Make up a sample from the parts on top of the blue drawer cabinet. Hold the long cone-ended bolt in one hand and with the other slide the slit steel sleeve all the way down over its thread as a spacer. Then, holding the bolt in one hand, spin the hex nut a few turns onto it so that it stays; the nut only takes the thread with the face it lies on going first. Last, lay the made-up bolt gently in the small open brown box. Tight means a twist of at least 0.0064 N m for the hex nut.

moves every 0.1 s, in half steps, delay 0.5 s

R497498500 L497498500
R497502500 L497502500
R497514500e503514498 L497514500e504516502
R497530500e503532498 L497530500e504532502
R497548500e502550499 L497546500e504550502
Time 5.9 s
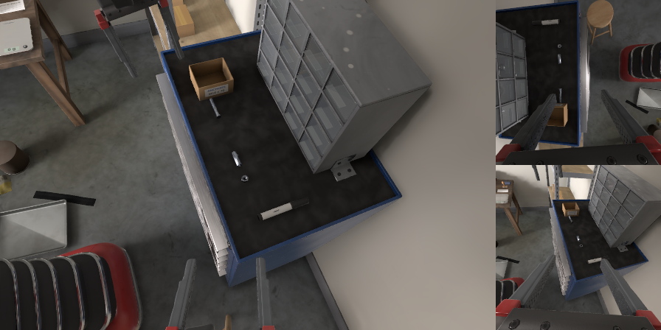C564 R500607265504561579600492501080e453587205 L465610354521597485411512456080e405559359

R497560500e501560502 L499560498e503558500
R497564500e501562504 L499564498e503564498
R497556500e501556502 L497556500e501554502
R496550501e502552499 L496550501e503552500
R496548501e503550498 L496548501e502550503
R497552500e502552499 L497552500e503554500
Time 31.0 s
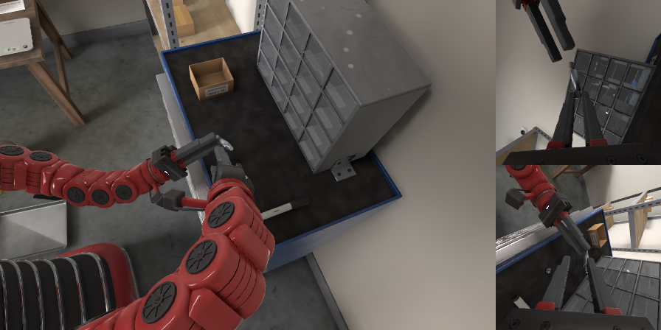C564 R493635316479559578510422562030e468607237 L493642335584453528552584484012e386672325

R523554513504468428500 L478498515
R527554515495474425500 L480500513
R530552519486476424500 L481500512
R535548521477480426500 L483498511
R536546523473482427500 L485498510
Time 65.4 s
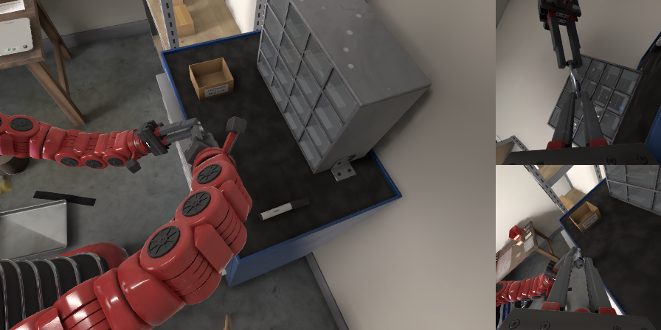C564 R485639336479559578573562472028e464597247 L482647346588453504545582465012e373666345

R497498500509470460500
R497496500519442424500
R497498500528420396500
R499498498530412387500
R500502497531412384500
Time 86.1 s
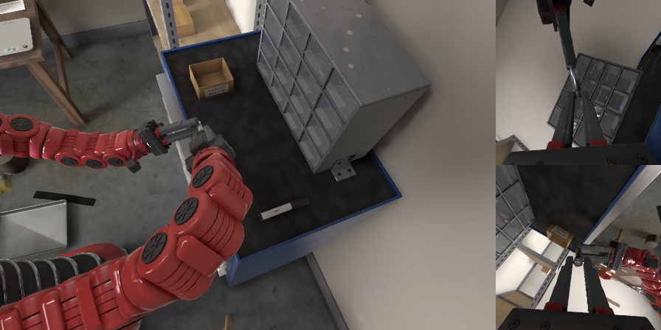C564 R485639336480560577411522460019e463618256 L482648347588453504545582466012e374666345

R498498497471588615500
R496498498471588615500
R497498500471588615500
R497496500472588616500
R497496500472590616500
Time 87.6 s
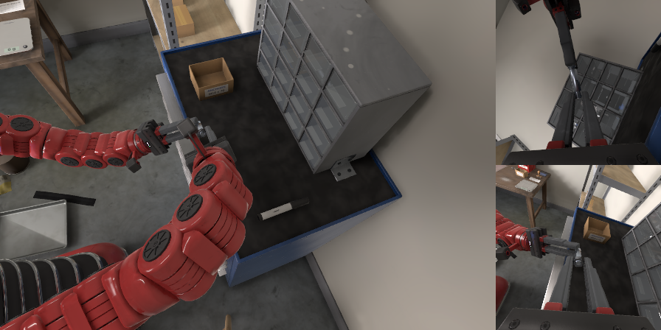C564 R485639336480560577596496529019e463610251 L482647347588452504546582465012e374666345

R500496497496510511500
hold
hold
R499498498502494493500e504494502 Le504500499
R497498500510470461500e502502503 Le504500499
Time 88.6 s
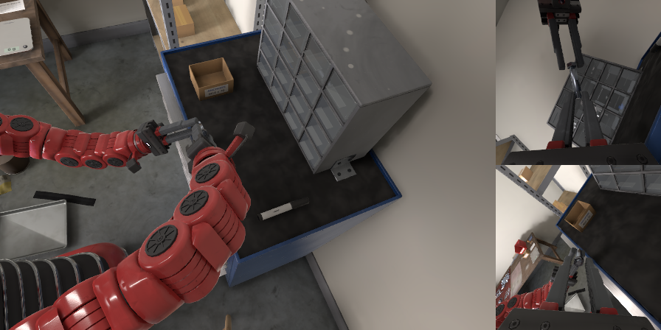C564 R485640336480560578571564470025e463600247 L482648346588453504546582465012e374666345

R496500501528410384500
R496502501529410385500
R497500500529410385500
R499498498529410385500
R497498500528410384500
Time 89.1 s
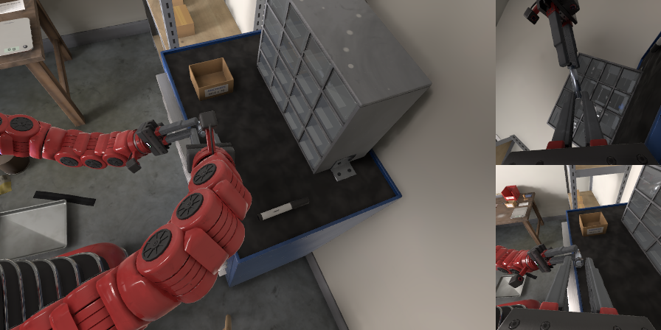C564 R485639336481560578596493529025e462612251 L482648347588453504546582465012e374666345

R497498500528410384500
R497498500531412384500
R499498498531412384500
R497498500531412384500
R497498500529412385500
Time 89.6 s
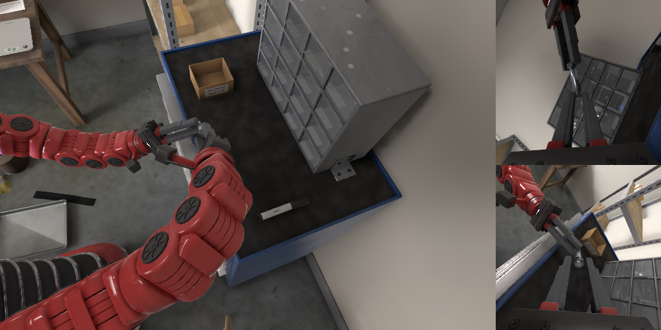C564 R485639336480560578521425563025e462616255 L482648347588453504546582465012e374666345

R497498500529412385500
R497498500528410384500
R498498497530412382500
R496496498530410382500
R498498497531412384500
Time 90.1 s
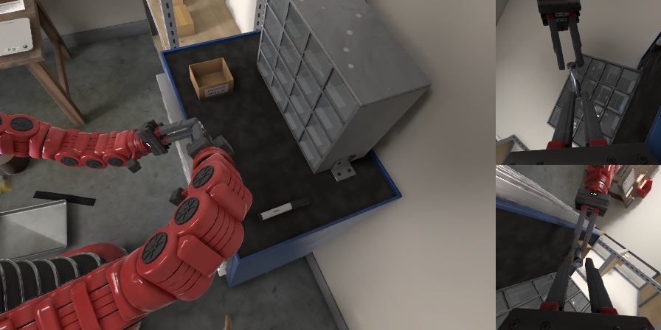C564 R485639336480559578423441525025e462618256 L482648347588453504546582465012e374666345

R499496498529416391490
R499498498519442424500
R497496500509470460500
R497498500503492488492
hold
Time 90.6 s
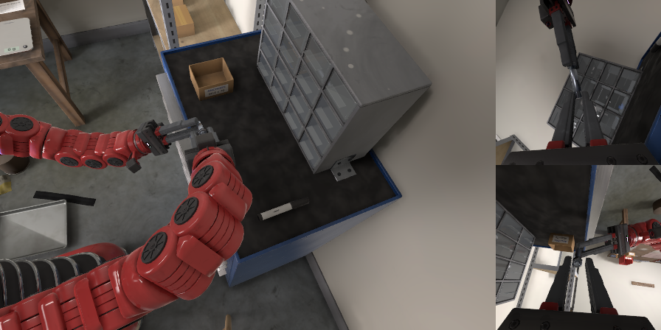C564 R485639336480560578412524459025e462619256 L482648347588453504546582465012e374666345

R499498498
R499496498500500500504
hold
hold
hold
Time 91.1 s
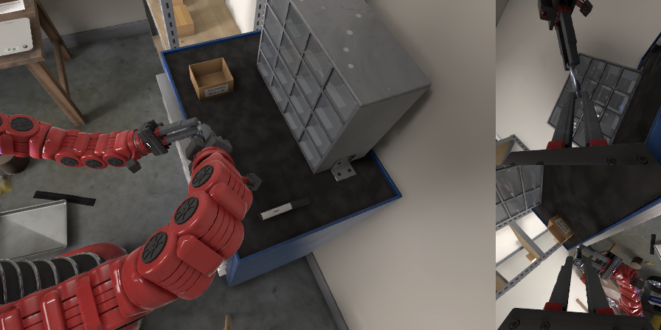C564 R485639336480560578447560440019e462619256 L482648347588453504546582465012e374666345

hold
R499498498490530539500
R499498498479560577500
R497498500473582608500
R497498500472588614500
R497498500471588615500
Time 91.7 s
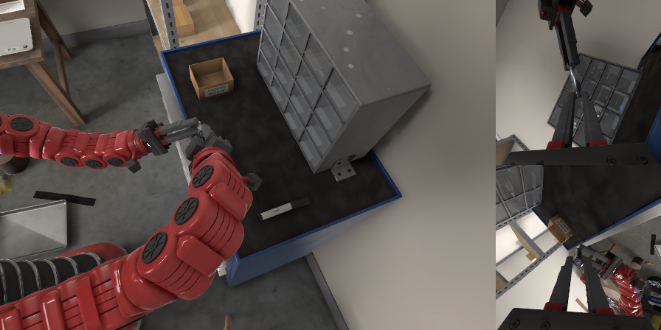C564 R485639336480560578447560440019e462619256 L482647347588453504546582465012e374666345

R497498500471588615500
R499496498471588615500
R497498500471588615500
R497498500472588616500
R497498500472588616500
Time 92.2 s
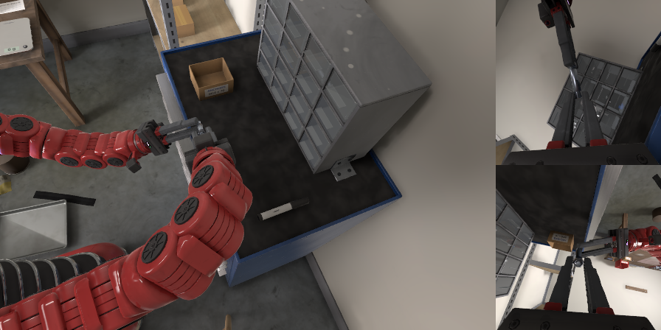C564 R485640336480560578402496479019e462619256 L482648347588453504546582465012e374666345

R497498500472590616500
R499496498471588615500
R497496500471588615500
R499496498472588616500
R497496500472590616500
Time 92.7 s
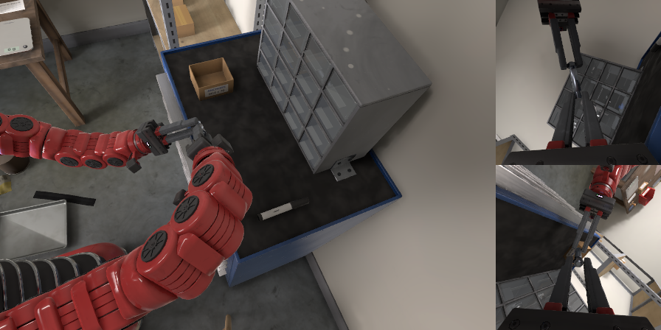C564 R485640336480560578449426544019e462617256 L482648347588453504546582465012e374666345

R499498498472590616500
R497496500471590615500e502472483
R499496498471590615500
R498496497471590615500
R498498497471588615500
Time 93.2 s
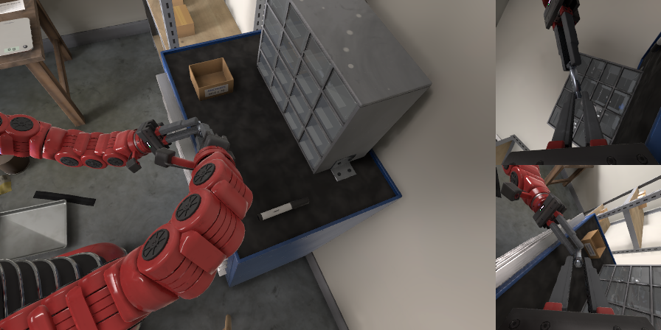C564 R485640336480560577553440560019e462615254 L482648347588453504546582465012e374666345

R496496498471588615500
R496498498471584609510
R498498497480560575505
R499496498490532539500
hold
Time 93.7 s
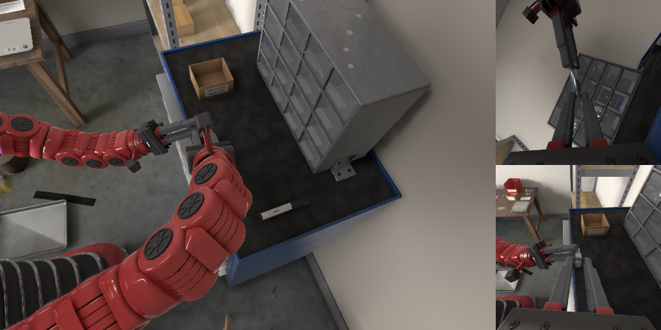C564 R485640337480560578597522508019e463607250 L482648347588452504546582465012e374666345

R497496500501496494500
R497496500510470461500
R497496500521440423500
R498498497528420396500
R499500498529412385500
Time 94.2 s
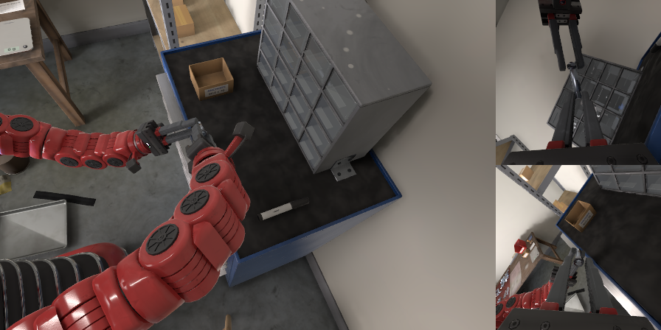C564 R485640336480560578569565468024e463599247 L482648346588453504546582465012e374666345

R496504498529412385500
R497504500529410385500
R497502500531410384500
R497500500530410382500
R497498500530410382500
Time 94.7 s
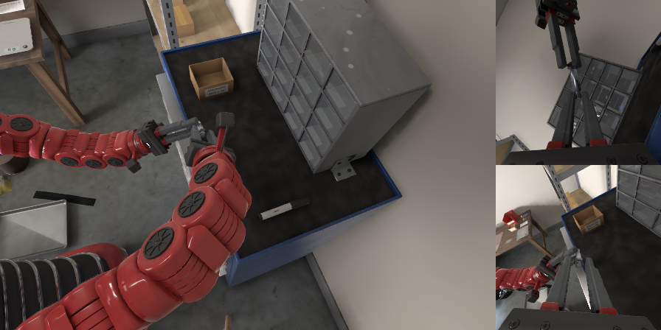C564 R485639336480560578597520509024e462608250 L482648347588453504546582465012e374666345

R496498501528410384500
R496500498529410385500
R499500498529412385500
R499498498531412384500
R497498500529412385500
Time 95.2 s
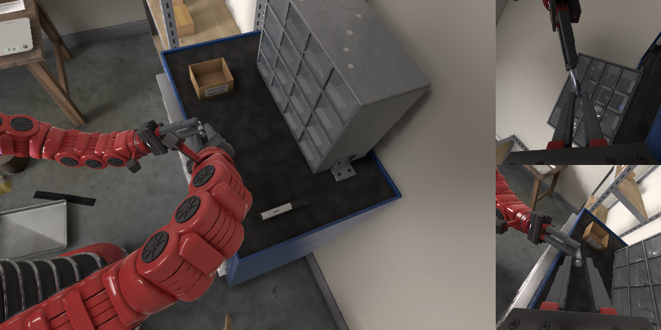C564 R485639336481559578561445557024e462615254 L482648347588453504546582465012e374666345

R497498500529410385500
R499498498528412384500
R497498500530412382500
R498498497531412384500
R496498498529410385500
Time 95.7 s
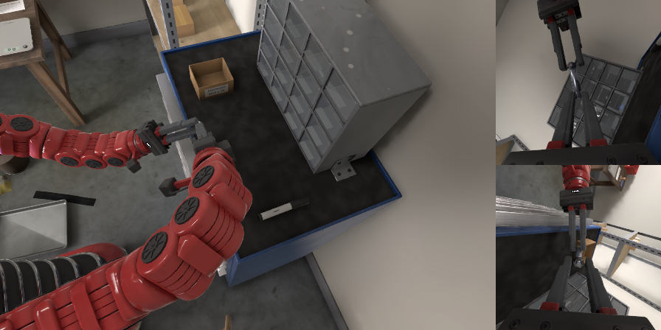C564 R485639336480559578448426543024e462618256 L482648347588453504546582465012e374666345

R499496498529410385500
R497498500530412382500
R497498500529416391490
R497498500521442423500
R499496498
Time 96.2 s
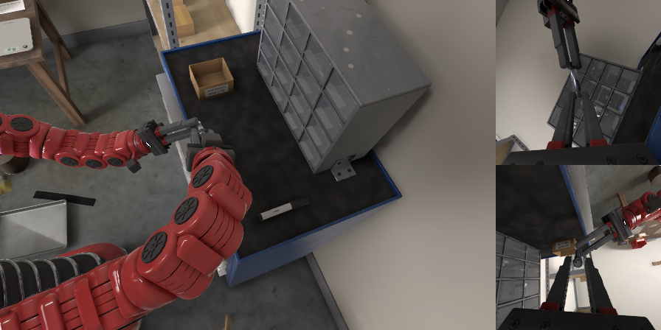C564 R485640336480559578402488484024e462619256 L482648347588453504546582465012e374666345

R499496498503492488500
hold
R499496498500500500493
R499498498500500500504
hold
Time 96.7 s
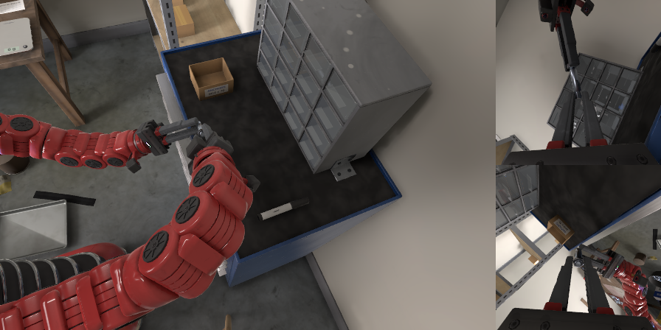C564 R485640337480560578446560440019e462619256 L482648347588453504546582465012e374666345

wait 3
R498496497491530537500
R499496498481560576500
R499496498472582606500
R499496498471588615500
R499496498471588615500
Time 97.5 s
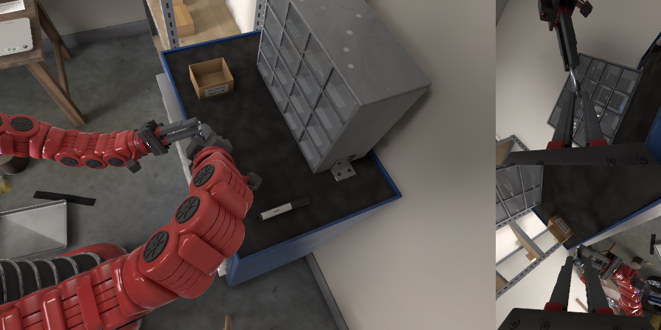C564 R485640337480560578447560440019e463619256 L482648347588453504546582465012e374666345

R496498498471590615500
R498498497471588615500
R496498498471588615500
R499498498472588616500
R499496498472588616500
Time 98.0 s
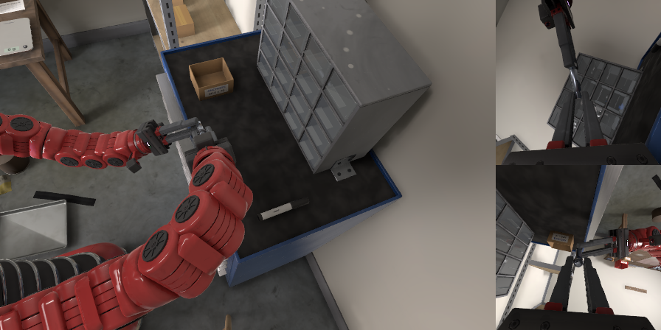C564 R485640337480560578404504472019e462618256 L482647347588453504546582465012e374666345

R499496498472588616500
R497496500471588615500
R497496500471590615500
R499496498471590615500
R499496498472590616500
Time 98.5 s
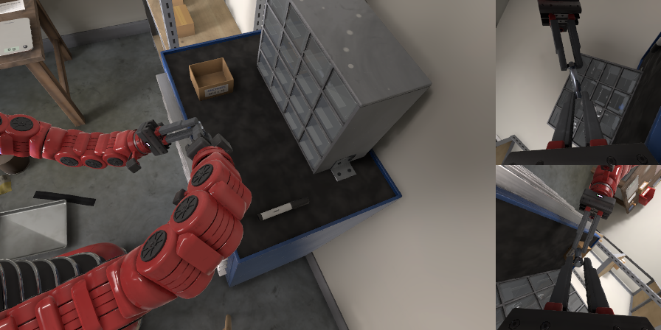C564 R485640337480560578449426544018e462618256 L482648347588453504546582465012e374666345

R499496498472588616500
R498498497472588616500
R498496497471588615500e502470480
R496496498471590615500
R498496497471590615500
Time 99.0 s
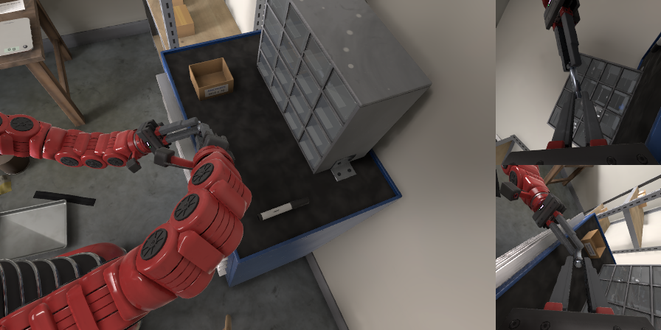C564 R485640337480560577553440560018e462615255 L482647347588452504546582465012e374666345

R498498497471590615500e507442474
R498496497471584609510
R498498497479558577507
R498498497488530540500
hold
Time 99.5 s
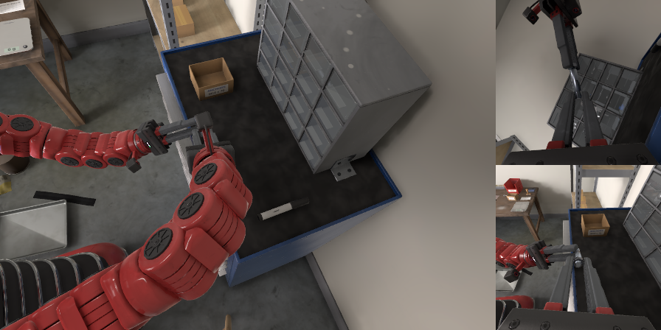C564 R485640337480559578597522508018e462609251 L482647347588452504546582465012e374666345

R498498497501498494500
R496496498510470461500e501506502 Le502500499
R496496498521442423500
R497496500527420395500
R499498498530414387500
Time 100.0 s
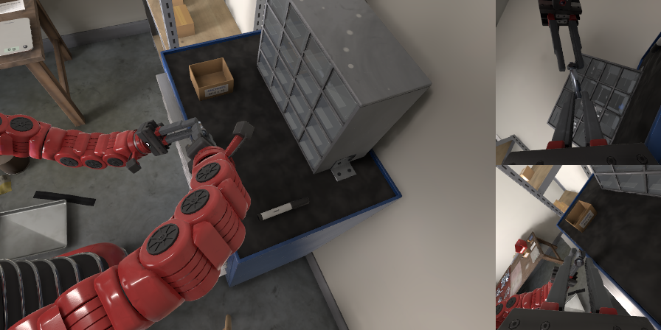C564 R485640337480560578569565468024e463600248 L482648346588453504546582465012e374665345

R499502498529412385500
R497502500529410385500
R496500501530410382500
R496500501531410384500
R497500500531410384500
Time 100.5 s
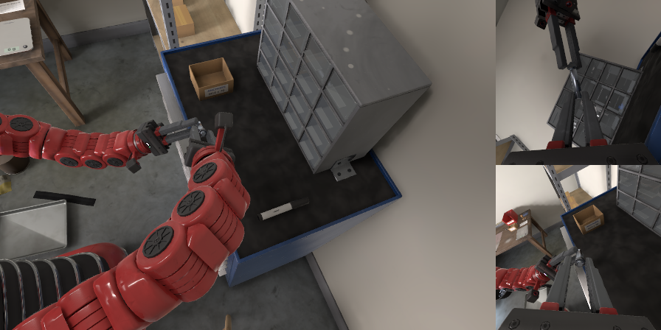C564 R485639337480560578597520509024e462606249 L482648347588453504546582465012e374665345

R498498501529410385500
R496500501528410384500
R496500501528412384500
R497498500529412385500
R499496498529412385500
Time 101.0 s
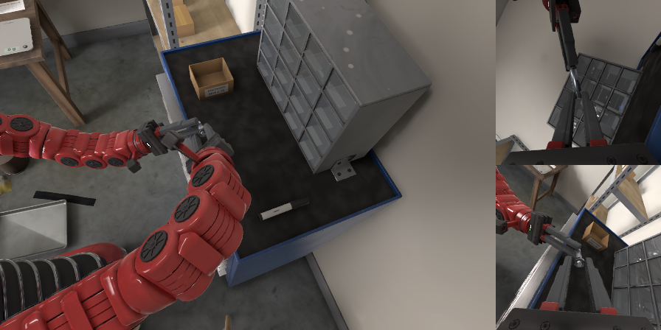C564 R485639336481559578552438559024e462615254 L482648346588453504546582465012e374665345

R499496498531412384500
R497498500531410384500
R497498500531412384500
R497498500528412384500
R499498498528412384500
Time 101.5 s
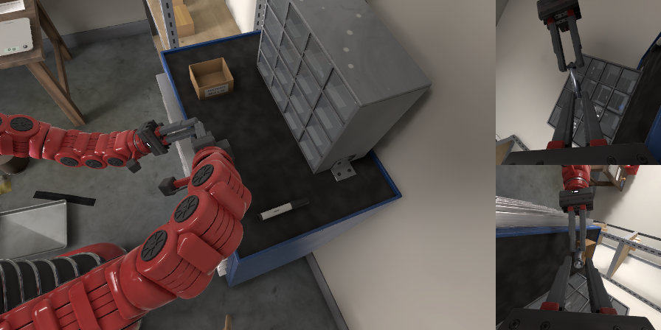C564 R485640337480560578448426543024e462617256 L482648347588453504546582465012e374665345

R497498500528412384500
R499496498531410384500
R498498497529416391490
R498496497521440423500
hold
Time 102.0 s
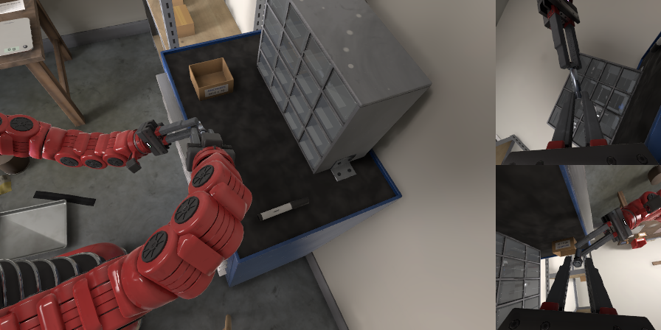C564 R485640337480559578402488484024e462619256 L482648347588453504546582465012e374665345

R499496498503492488500
hold
hold
R499498498490530539494
R499498498479560577500
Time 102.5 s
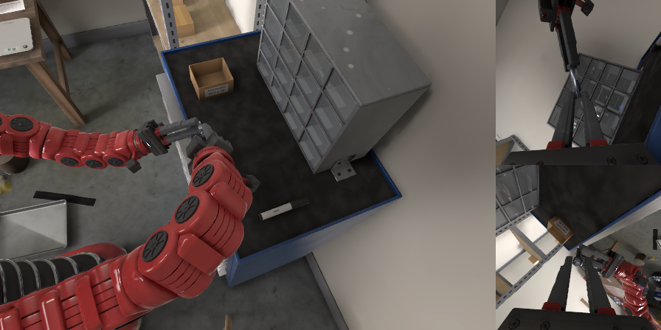C564 R485640337480560578447560440018e462619256 L482648347588453504546582465012e374665345

R497498500473582608500
R497498500472588614500
R497498500471588615500
R497498500471588615500
R499496498471588615500
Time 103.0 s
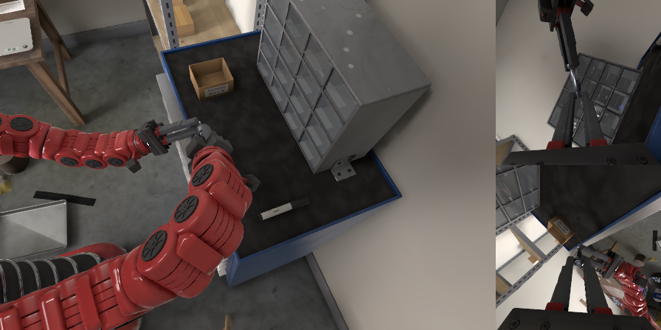C564 R485640337480560577436552443017e462619257 L482648347588453504546582465012e374665345

R497498500471588615500
R497498500472590616500
R496498498472590616500
R497496500472590616500
R497496500472588616500
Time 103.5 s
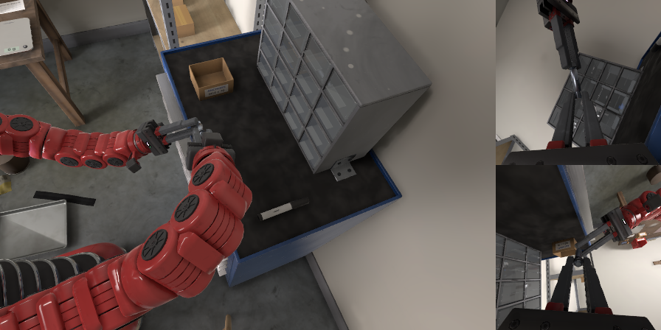C564 R485640337480560577408462506017e462618256 L482648347588453504546582465012e374665345

R497496500472588616500
R499496498471588615500
R497496500471588615500
R497498500471590615500
R497496500472590614500
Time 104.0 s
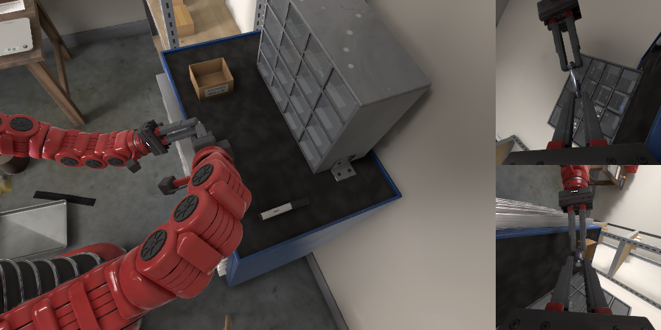C564 R485640337480560578480420557017e462617256 L482647347588453504546582465012e374665345

R497496500472590614500e507470479
R499496498472590614500
R498496497471590615500
R496496498471590615500
R496496498473584608510
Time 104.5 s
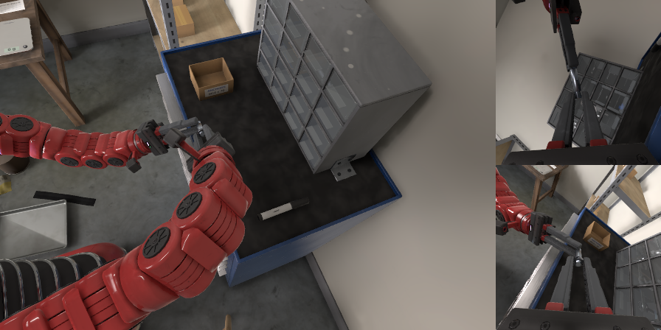C564 R485640337480560577584470546017e462613253 L482647347588452504546582465012e374665345

R498496497481560576507
R498496497491530540500
hold
R499496498502496496500
R497498500510470461500
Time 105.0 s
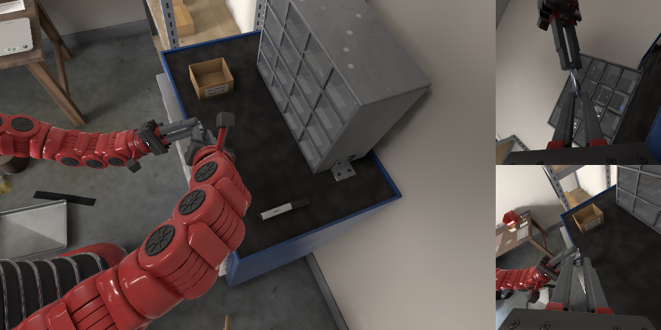C564 R485640337480560577583552481017e463602249 L482648347588452504546582465012e374666345

R497498500521442423500
R497498500527420395500
R500498500529414385500
R497500500531412384500
R496502498529410385500
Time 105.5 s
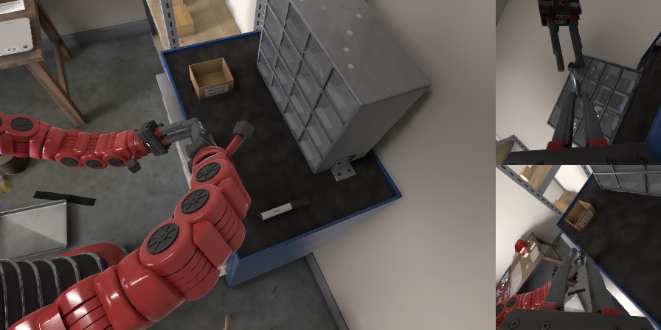C564 R485640337480560578574561472024e463601248 L482648346588453504546582465012e374666345

R497502500531410384500
R497502500528410384500
R498498501530410382500
R496498501528410384500
R496500498529410385500
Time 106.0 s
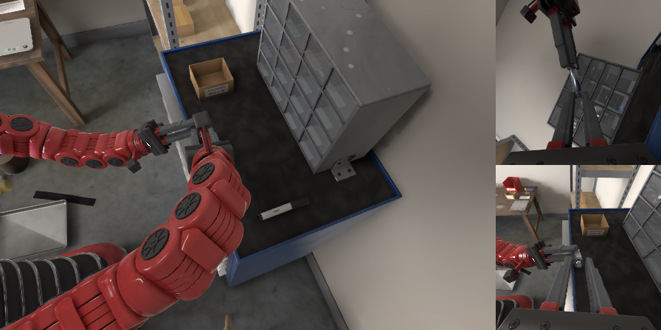C564 R485639337481559578593485534024e462613253 L482648347588453504546582465012e374666345

R499500498529410385500
R497496500531410384500
R497496500531412384500
R497496500531412384500
R499498498529412385500
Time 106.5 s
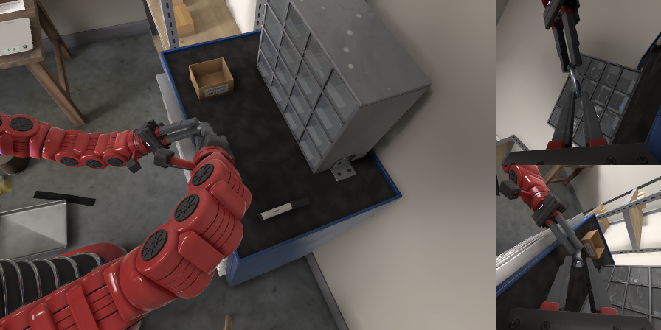C564 R485640337480560578511423562024e462617255 L482648347588453504546582465012e374666345

R497498500528412384500
R499498498530412382500
R496498498531412384500
R498498497531412384500
R499498498529412385500
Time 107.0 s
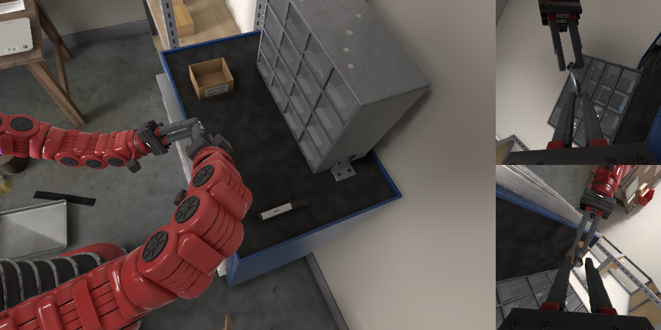C564 R485640337480559578417447518024e462618256 L482648347588453504546582465012e374666345

R497498500527416389490
R497496500519440421500
hold
hold
hold
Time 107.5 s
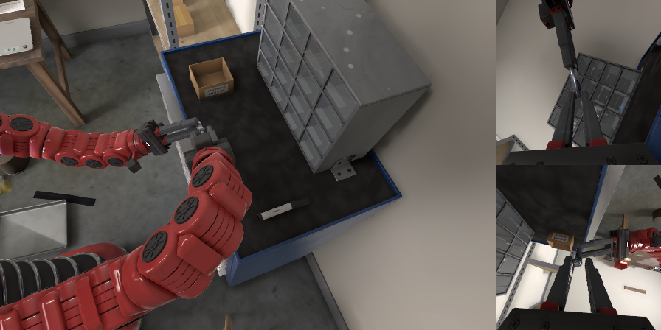C564 R485640337480559578412524459024e462619256 L482648347588453504546582465012e374666345

R499498498500500500496
hold
hold
R499496498490530539500
R499496498479560577500
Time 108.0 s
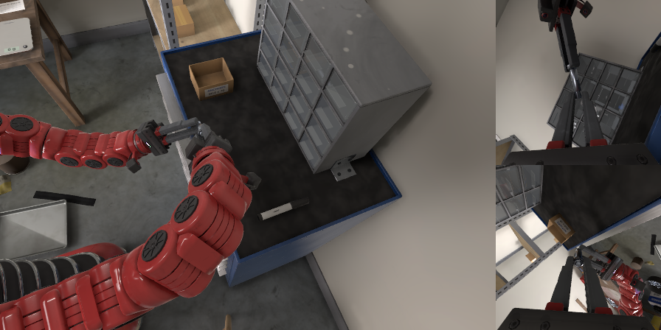C564 R485640337480560578447560440017e462619257 L482648347588453504546582465012e374666345

R499498498472582606500
R499498498472588614500
R499498498471588615500
R496498498471590615500
R496496498471588615500
R496498498472590616500
R497496500472588616500
